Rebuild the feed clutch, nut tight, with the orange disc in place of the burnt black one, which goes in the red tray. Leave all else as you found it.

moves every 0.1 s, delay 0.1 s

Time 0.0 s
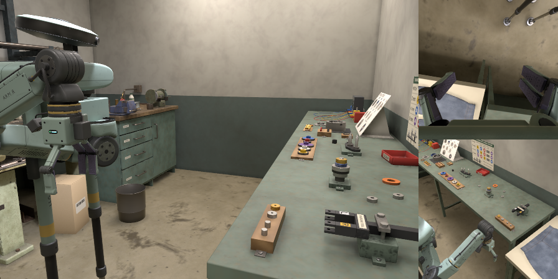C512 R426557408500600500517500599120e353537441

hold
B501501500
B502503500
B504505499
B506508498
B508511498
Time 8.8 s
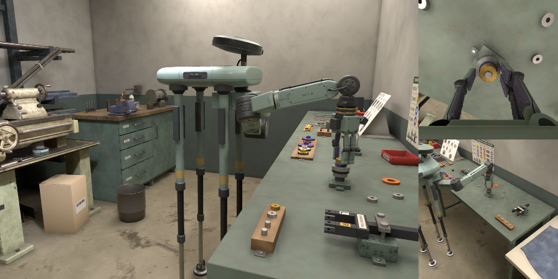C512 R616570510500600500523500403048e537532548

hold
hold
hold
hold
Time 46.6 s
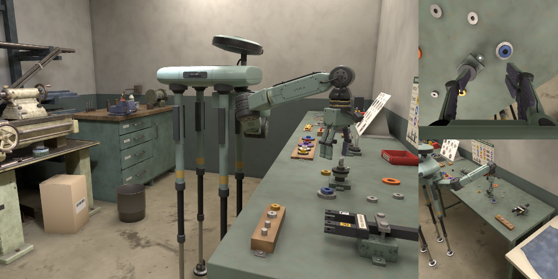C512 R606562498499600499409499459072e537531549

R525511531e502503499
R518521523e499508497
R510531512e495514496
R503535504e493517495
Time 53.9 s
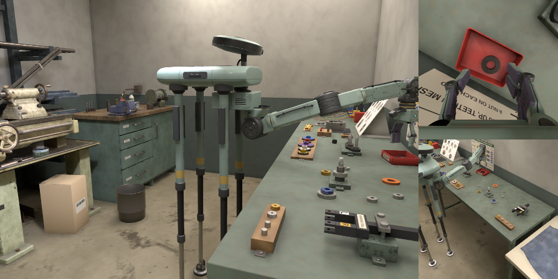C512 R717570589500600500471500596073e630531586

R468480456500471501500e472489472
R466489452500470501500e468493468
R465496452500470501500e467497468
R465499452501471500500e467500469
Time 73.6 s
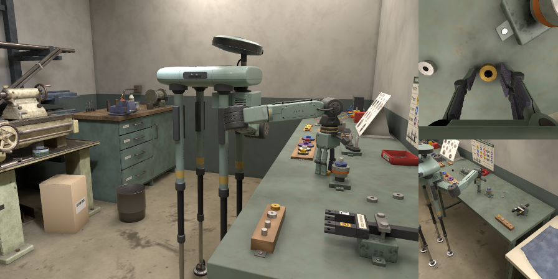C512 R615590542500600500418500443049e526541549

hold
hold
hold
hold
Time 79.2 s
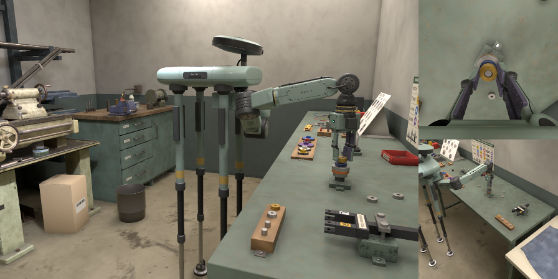C512 R616568510500600499600500507034e537529550

R500501502501560500500
R500501502500560500500e500503499
R500501501500561500500
R500501501501561500500
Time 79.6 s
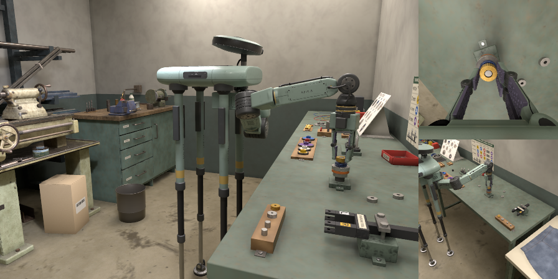C512 R616568510500600499571500429034e537529550

R500501501500558500500
R500501501500537500500
hold
hold
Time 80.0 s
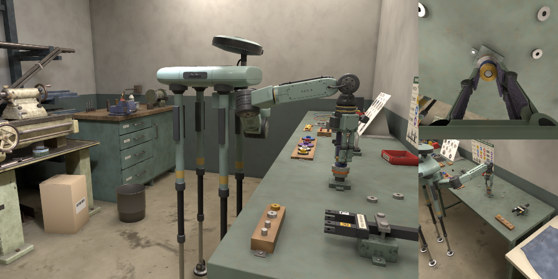C512 R616568511500600500513500401034e537527551

hold
R500502501500500500510
R500502501500500500508
hold
hold
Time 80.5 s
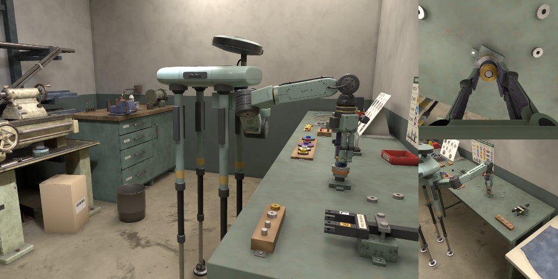C512 R616569511500600500512500401039e537527551

R500499500500486500500
R501499500500463500500
R501500499500446500500
R500500499501440500500e501514494
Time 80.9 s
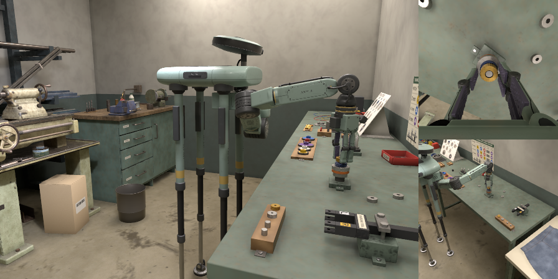C512 R616568511500600500543500410042e537531549

R500500500501438500500
R500500500500439500500e502510496
R500501500500440500500e500507498
R500499500500439500500e500497501
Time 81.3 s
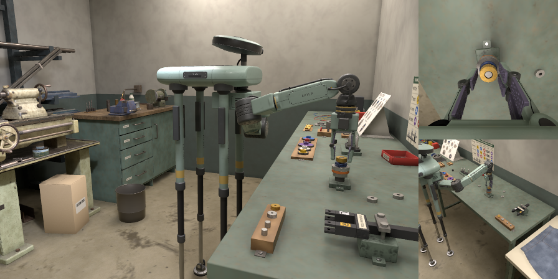C512 R616569511500600500594500465042e538535547

R500499500500439500500e501498500
R500500500500439500500e501503499
R500500500500440500500e500498501
R501500500500440500500e500498501
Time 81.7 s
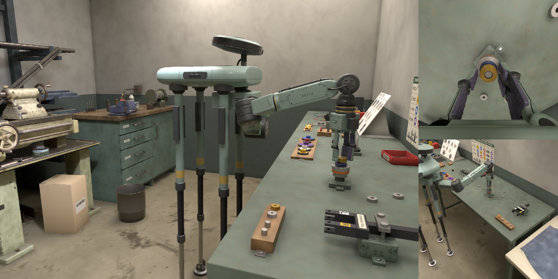C512 R616568511500600500587500549042e538535547

R500499500500439500500
R500500500500439500500e500499500
R500501500500439500500e499496501
R500500500500440500500e500500500
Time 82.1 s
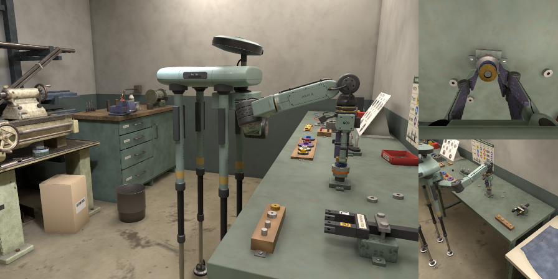C512 R616568511500600500518500598042e538535547

R500500500500440500500e500498501
R500500500500440500500e500498501
R500499500500440500500e500503499
R500500500500440500500e500499500
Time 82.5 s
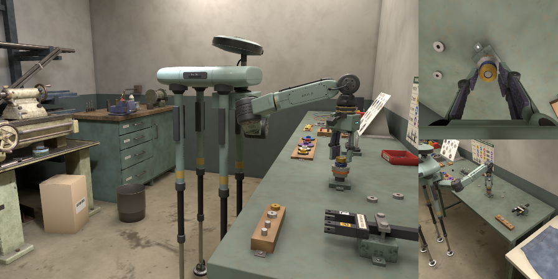C512 R616568511500600500437500577042e538534548

R500500500500439500500e499498501
R500500500500440500500e501503499
R500500500500439500500e500499500
R501500500500439500500e500497501
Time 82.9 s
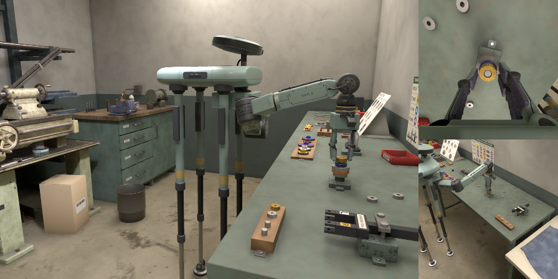C512 R616568511500600500400500491042e538535547

R500499500500452500483
R500500500500475500500
R500501499500493500500
R500500500
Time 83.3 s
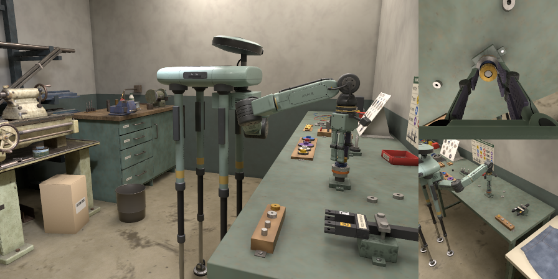C512 R616568511500600500419500441035e538535547

hold
hold
hold
hold
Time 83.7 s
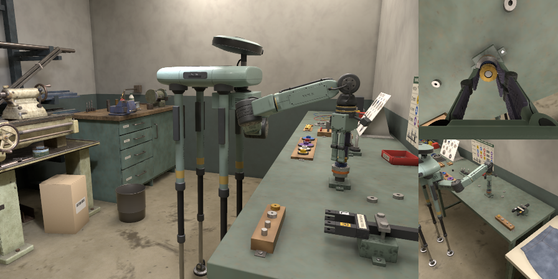C512 R616568511500600500420500440034e538535547

R500500500500513500500e499495502
R500500500500537500500
R500500500500554500500e498488505
R500500500500560500500
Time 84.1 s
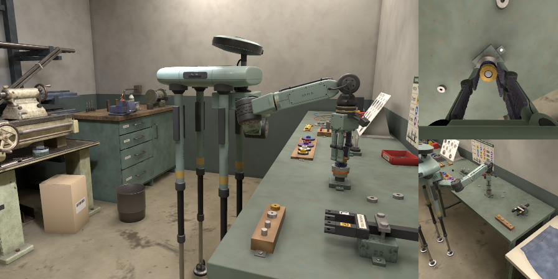C512 R616568511500600500408500460034e538534548

R500500500500561500500e498486506
R500500500500562500500
R500500500500561500500e500497501
R500500500500561500500
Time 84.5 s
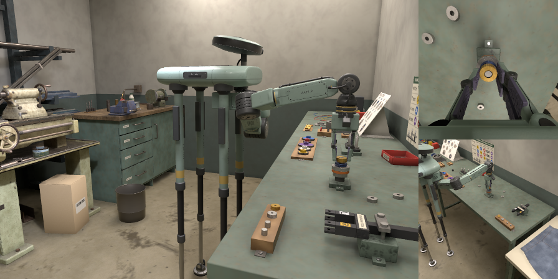C512 R616568510500600500410500544034e537529550

R500500500500561500500
R500500500500560500500e500501500
R500500500500561500500
R500500500500561500500e500503499
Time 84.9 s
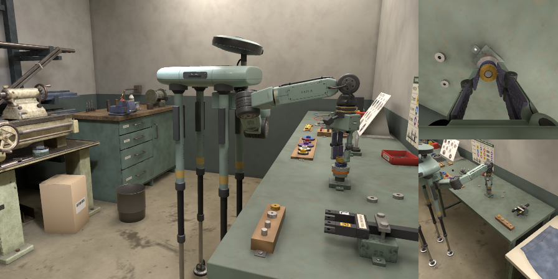C512 R616568510500600500475500597034e537529550

R500500500500561500500
R500500500500562500500
R500500500500562500500e500501499
R500500500500561501500
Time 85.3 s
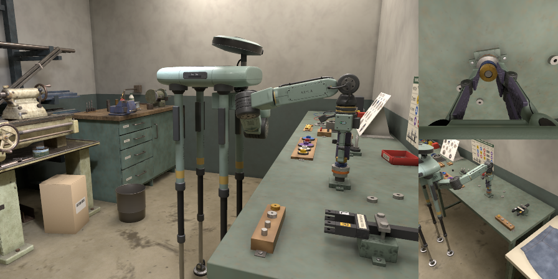C512 R616568510500600500558500581034e537528550

R500500500500560500500e500502499
R500500500500562500500
R500500500500561501500
R500500500499562500500e500502499
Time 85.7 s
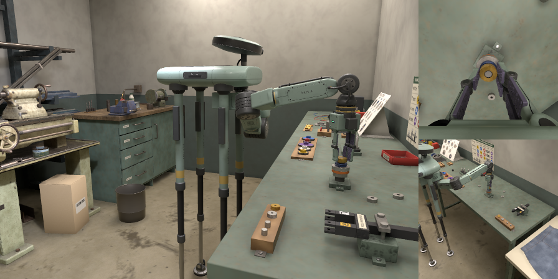C512 R616568510500600500600500509034e537529550

R500500500499561500500
R500500500500562500500e501503498
R500500500500560500500
R500500500500562500500
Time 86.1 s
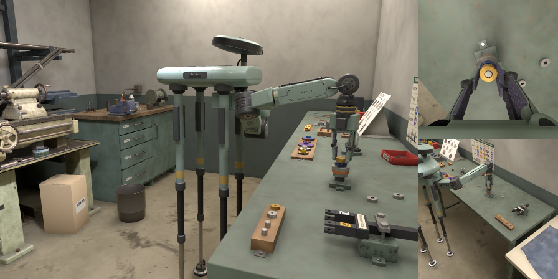C512 R616569511500600500562500422034e537529550

R500500500500548500500e501499500
R500500500500526500500
hold
hold
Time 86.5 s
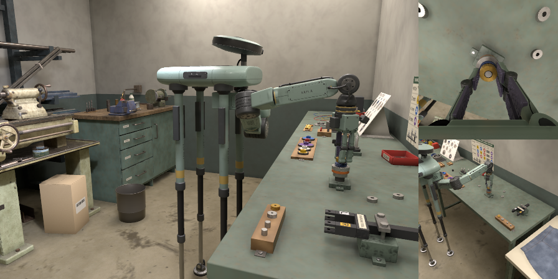C512 R616569511500600500512500401034e537528550

hold
R500500500500500500510
R500500500500500500508
hold
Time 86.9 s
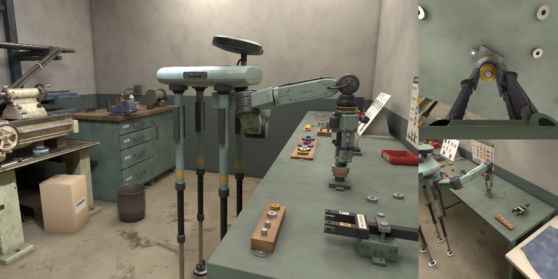C512 R616569511500600500512500401036e537528550

hold
R500500500500487500500
R500500500500463500500
R500500500500446500500e501512495
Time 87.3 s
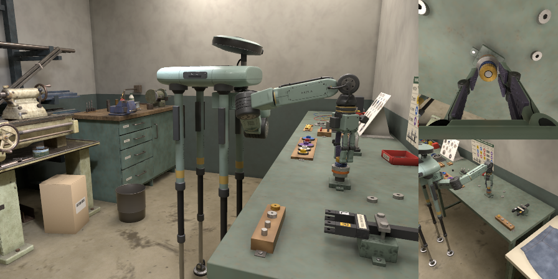C512 R616568511500600500525500403042e537529550

R500500500500441500500
R500500500500440501500e502510496
R500501500500439500500
R500500500500440500500e500499500
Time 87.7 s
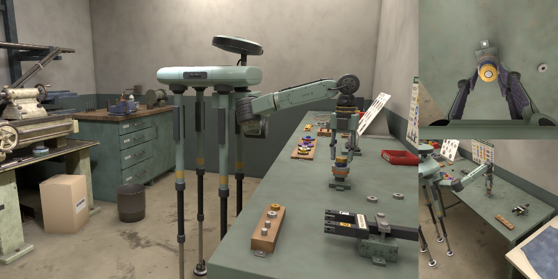C512 R616569510500600500589500455042e538534548

R500500500500439500500e500496501
R500499500500439501500
R500500500500440500500e501499500
R501501500500439500500e499496502
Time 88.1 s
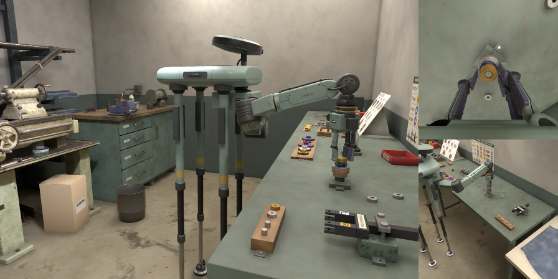C512 R616568511500600500592500539042e538535547

R500500500500439500500
R500500500500439500500e501499500
R500500500500439500500e500496501
R499499500500439500500
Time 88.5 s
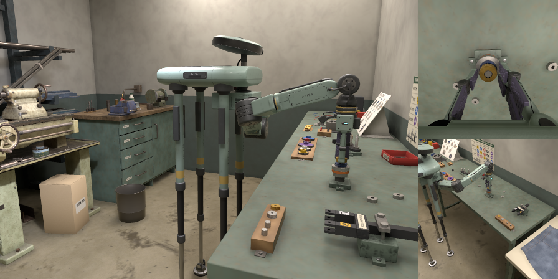C512 R616569510500600500529500596042e538535547

R500500500500439500500e501501499
R501501500500440500500e499495502
R500500500500439500500
R500500500500438500500e500500500
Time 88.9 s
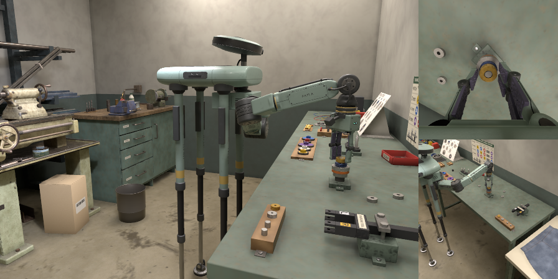C512 R616569511500600500446500584042e538534547

R500501500500440500500e500496501
R500499500500439500500e501499500
R500499500500438500500e501502499
R500500500500438500500e500498501
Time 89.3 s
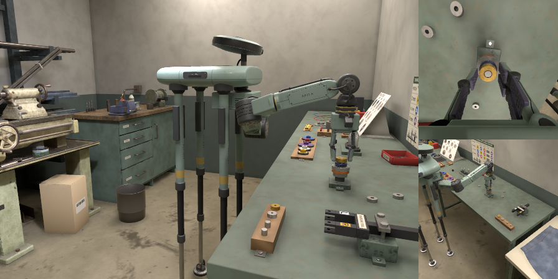C512 R616568510500600500401500512042e538535547

R500500500500440500500e500500500
R500500500500453500482
R500501500500475500500
hold
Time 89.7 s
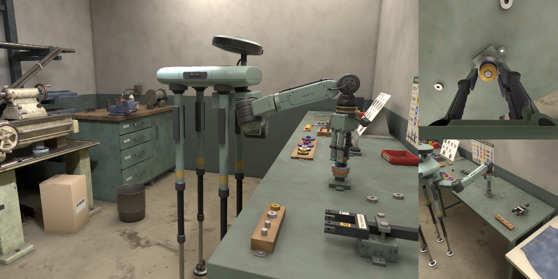C512 R616569510500600500418500442040e538536547

hold
R500499500500500500500
hold
hold
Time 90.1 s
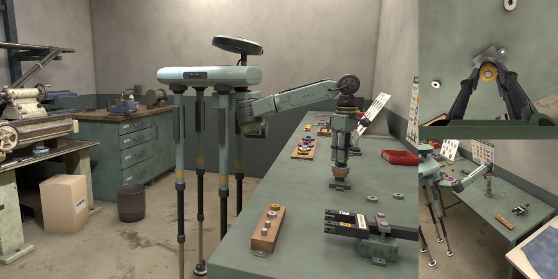C512 R616569511500600500419500441034e538536547

hold
R500499500500513500500e499495502
R500500500500536500500
R500500500500554500500e499489504
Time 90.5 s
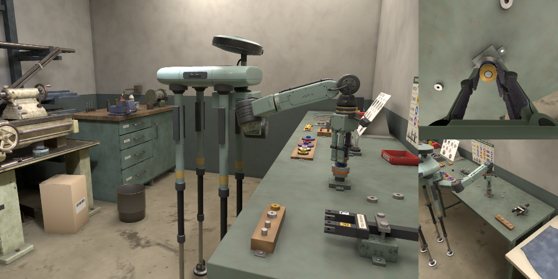C512 R616569511500600500413500451034e538536547

R500500500500561500500
R500500500500560500500e498486506
R500500500500560500500
R500500500500561500500
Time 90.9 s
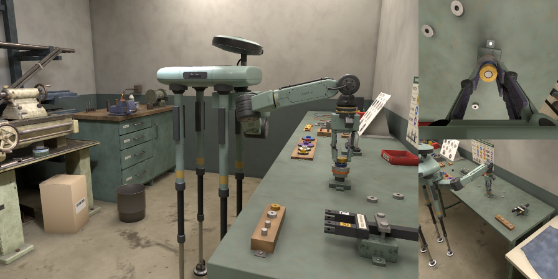C512 R616569510500600500406500533034e537531549

R500500500500561500500
R500500500500561500500
R500500500500561500500e500501500
R500500500500561500500
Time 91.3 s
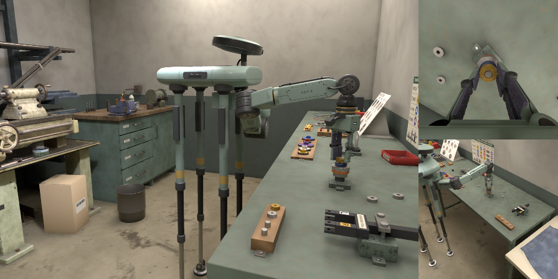C512 R616569510500600500465500594034e537528550

R500500500500561500500
R500500500500561500500e500502499
R500500500500561501500
R500500500500561500500e501505497
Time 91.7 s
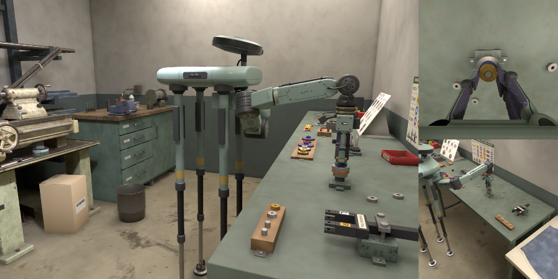C512 R616569510500600500558500582034e537529550

R500500500500561500500
R500500500499562500500
R500500500499562500500e500501499
R500500500500560500500
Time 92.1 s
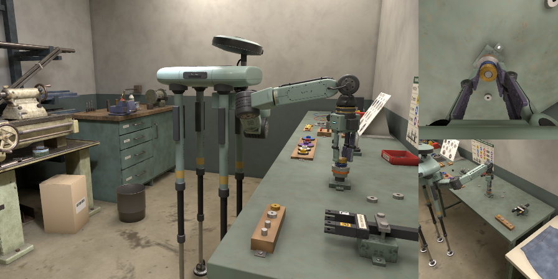C512 R616569510500600500600500508034e537529550

R500500500500561500500e501502499
R500500500500560500500
R500500500500561500500
R500500500500560500500e501500499
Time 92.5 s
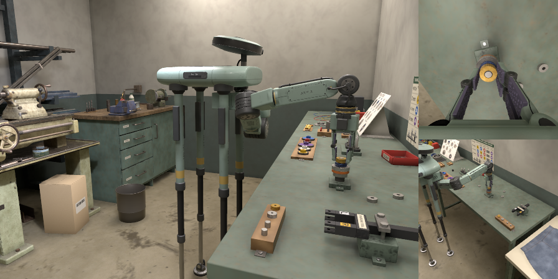C512 R616569510500600500578500437034e537529550

R500500500500561500500
R500500500500549500500
R500499500500526500500
hold
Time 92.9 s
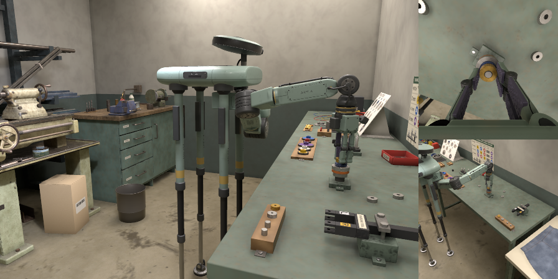C512 R616569511500600500515500401034e537528550

hold
hold
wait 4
R500498500500500500510
R500498500500500500508
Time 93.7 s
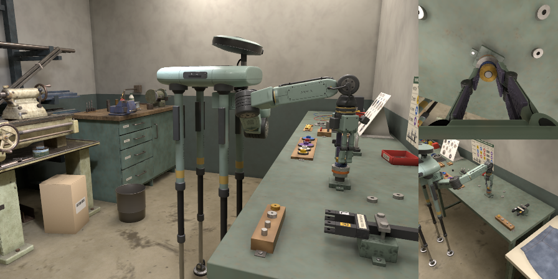C512 R616569511500600500512500401034e537528550

hold
hold
R500501500500487500500
R500501500500464500500
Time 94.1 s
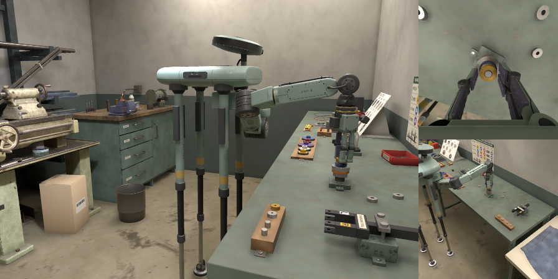C512 R616569510500600500518500402042e537528550

R500500500500446500500e501513494
R500500500500439501500
R500500500500439500500e502511495
R500501500500438500500
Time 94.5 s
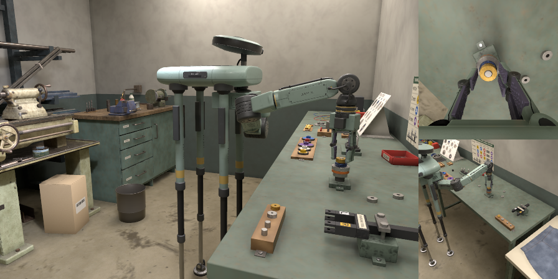C512 R616568511500600500577500436042e537532548

R499501500500439500500e501508497
R500500500500440501500e501497501
R500500500500439501500e501497501
R500499500500440500500e501503499
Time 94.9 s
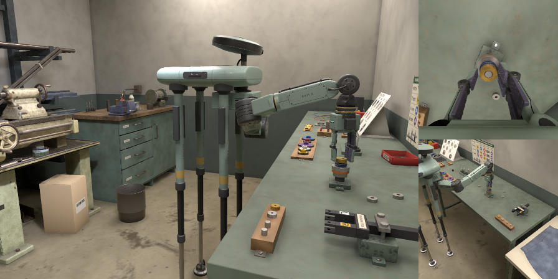C512 R616569510500600500596501529042e538535547

R500500500501440500500e500498501
R500500500500439500500e500499500
R500500500500439500500e501504498
R500500500500440500500e499498501
